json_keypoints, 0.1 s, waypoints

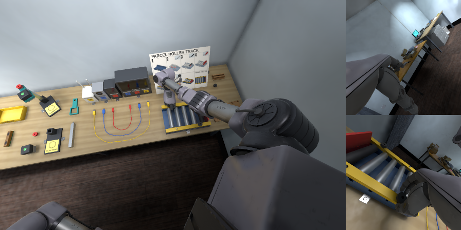R 405 -414 77, 1 0 -100, -61 79 0, 33, tips 15 23 125, 23 71 125, 5 71 126, -11 40 66, -27 38 59. L 436 495 297, -26 37 -89, 11 -91 -41, 96, tips 15 12 123, 26 -105 124, 5 -106 125, -16 -106 122, -40 -102 103. Base. Head -60 68. Camera 189 -49 924, 19 -32 -93, -87 -50 0
{"right": {"points": [404.2, -414.1, 197.3, 421.5, -435.0, 77.4, 389.1, -392.6, 77.2], "thumb": [15.1, 22.6, 124.5], "index": [22.6, 70.9, 125.5], "middle": [5.0, 71.1, 125.7], "ring": [-11.3, 39.9, 65.9], "little": [-27.0, 37.6, 59.4]}, "left": {"points": [467.4, 450.5, 403.8, 442.5, 443.0, 273.1, 430.3, 548.0, 320.9], "thumb": [15.0, 12.0, 123.1], "index": [25.9, -105.4, 124.4], "middle": [5.0, -106.2, 125.3], "ring": [-16.1, -106.4, 121.7], "little": [-39.7, -102.0, 103.2]}, "base": [0.0, 0.0, 0.000], "head": [-1.047, 1.186]}

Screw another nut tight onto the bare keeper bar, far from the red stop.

{"right": {"points": [405.6, -413.7, 198.6, 423.3, -433.4, 78.5, 386.0, -394.1, 78.8], "thumb": [15.1, 22.7, 124.5], "index": [22.6, 70.7, 124.7], "middle": [5.0, 71.8, 125.7], "ring": [-11.5, 40.0, 65.5], "little": [-27.3, 37.5, 59.5]}, "left": {"points": [466.4, 450.8, 403.5, 442.4, 442.6, 272.7, 429.8, 547.8, 319.8], "thumb": [15.0, 11.9, 123.1]}, "base": [-0.1, 0.1, 0.000], "head": [-1.041, 1.186]}
